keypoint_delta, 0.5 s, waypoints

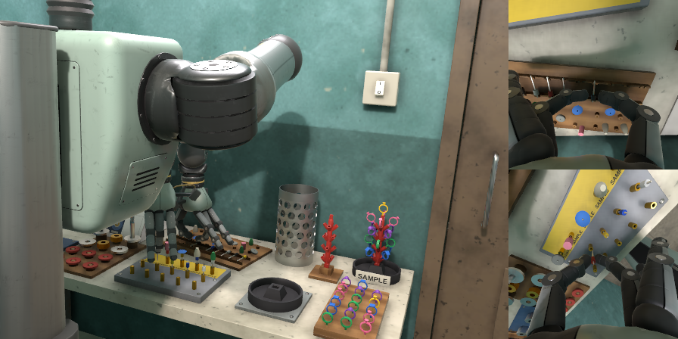R -198 422 1039, 2 100 -8, 30 -9 -95, 3, tips 0 -11 145, 23 89 140, 0 9 146, -23 77 145. L -134 470 1203, 4 100 -3, -84 5 55, 13, tips 0 16 128, 23 -102 129, 0 -14 130, -23 -101 130. Base. Camera 500, 1 22 98, 100 -5 0

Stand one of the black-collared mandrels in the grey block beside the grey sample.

R499499489503499513500502521t500507497i500500500m500487494r500500500 L500500500496500502504500497t500500500i500500500m500500500r500499499 B500500500
